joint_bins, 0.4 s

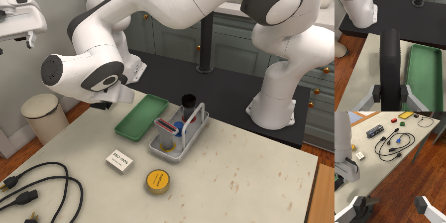R joints -25 -38 9 156 68 51 87, 478 -381 261, 59 51 -63, 62 -78 -6, 80. L joints 13 34 38 99 13 76 54, 401 -121 95, -63 -9 -77, -16 99 1, 29. Camera 855 353 599, -63 -37 -69, -45 89 -6

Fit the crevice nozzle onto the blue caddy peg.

128 129 128 128 128 128 128 255 135 78 122 150 103 129 159 0
